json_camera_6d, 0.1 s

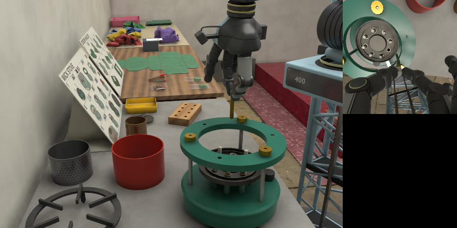R 150 -60 809, 1 87 49, -25 -48 84, 3, tips 0 -15 175, 30 95 176, 0 12 177, -30 103 174. Base. Camera 540, -3 -92 -39
{"arm": {"position": [0.150, -0.060, 0.809], "rotation": [-0.969, 0.128, -0.213, -0.248, -0.477, 0.843], "gripper": 0.003, "thumb": [0.000, -0.015, 0.175], "index": [0.030, 0.095, 0.176], "middle": [0.000, 0.012, 0.177], "ring": [-0.030, 0.103, 0.174]}, "base": [0.000, 0.000, 0.000]}

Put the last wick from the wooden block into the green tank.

{"arm": {"position": [0.153, -0.028, 0.801], "rotation": [-0.973, 0.120, -0.198, -0.231, -0.472, 0.851], "gripper": 0.000, "thumb": [0.000, -0.003, 0.170], "index": [0.030, 0.094, 0.176], "middle": [0.000, -0.007, 0.168], "ring": [-0.030, 0.108, 0.170]}, "base": [0.000, 0.000, 0.000]}
